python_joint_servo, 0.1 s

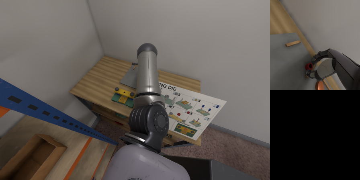R joints 129 64 -37 64 -48 -8 58, 267 -720 36, 0 0 -100, 15 -99 0, 32, tips 13 17 104, 20 61 106, 5 62 105, -9 34 56. Torso joints 838. Base. Head -67 55. Camera 78 -70 650, 22 -52 -82, -92 -39 0
arm.servo_j([2.252, 1.116, -0.651, 1.113, -0.830, -0.146, 1.006])
arm.gripper.move(0.032)
arm.move_thumb(0.013, 0.017, 0.104)
arm.move_index(0.020, 0.061, 0.106)
arm.move_middle(0.005, 0.062, 0.105)
arm.move_ring(-0.009, 0.034, 0.056)
torso.move(0.838)
base.move(0.000, 0.000, 0.000)
head.move(-1.173, 0.965)

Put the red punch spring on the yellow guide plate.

arm.servo_j([2.187, 1.126, -0.606, 1.095, -0.828, -0.133, 1.019])
arm.gripper.move(0.031)
arm.move_middle(0.005, 0.062, 0.104)
